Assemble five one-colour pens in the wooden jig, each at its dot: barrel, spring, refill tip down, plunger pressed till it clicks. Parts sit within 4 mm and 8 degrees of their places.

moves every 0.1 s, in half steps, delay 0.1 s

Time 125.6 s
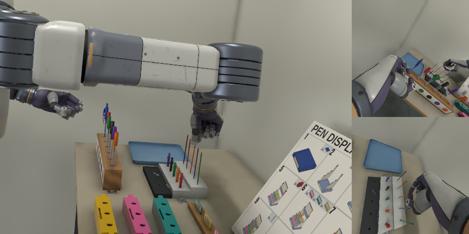C513 R526593546495600499532502595000t518539606i519552608m507544566r490540558l479540553e528528442 L437590583577534446443500418003t518466606i518439608m506457574r490460566l479460559e315550557

R500486500m500501498r500501499l500501499
R500486500
hold
Rr499501499
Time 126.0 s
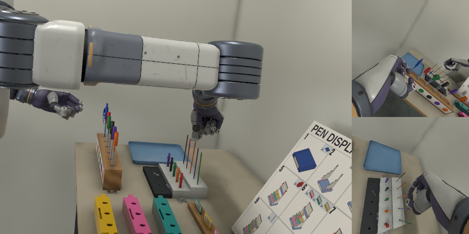C513 R526590546495600499532502595000t518539606i519552608m507545563r490542557l478541551e528527442 L437590583577534446443500418003t518466606i518439608m506457574r490460566l479460559e315550557

R500500500
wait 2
R500488500
R500478500
R500466500
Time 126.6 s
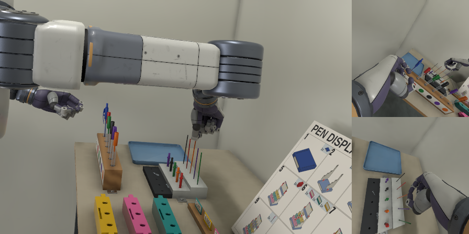C513 R526590546495600499532502595000t518539606i519552608m507545563r489542556l478542551e528526442 L437590583577534446443500418003t518466606i518439608m506457574r490460566l479460559e315550557

R498462500
R492452497
R485450493e501470494
R472460483500500498500e502468486
